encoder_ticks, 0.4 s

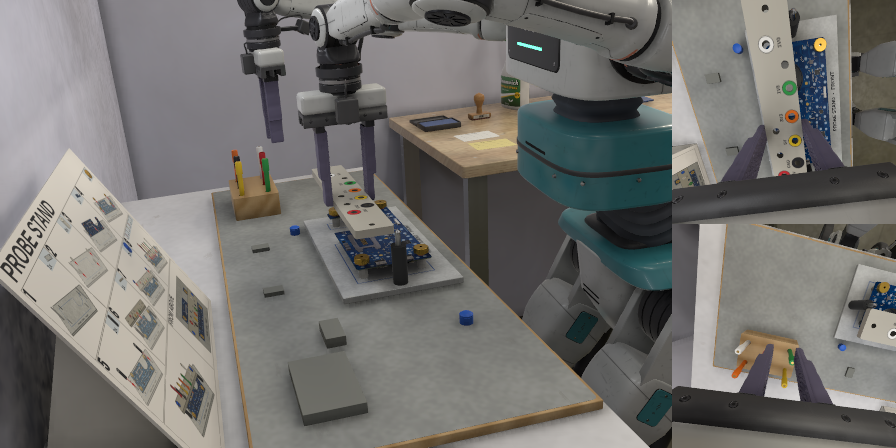R joints 94 43 -80 75 89 -103 22, 547 -299 165, 0 0 -100, -17 98 0, 34. L joints 110 11 -107 90 -70 77 -10, 444 4 122, 1 0 -100, -99 -10 -1, 56. Torso joints 314. Base. Camera 550 1031 461, -7 -93 -35, -99 11 -9
3112,2538,1142,2903,3064,877,2302,34,3302,2175,828,3074,1249,2928,1932,56,314,0,0,2048

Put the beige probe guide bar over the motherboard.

3112,2538,1141,2904,3063,878,2303,34,3327,2184,830,3157,1261,2911,1997,46,314,0,0,2048
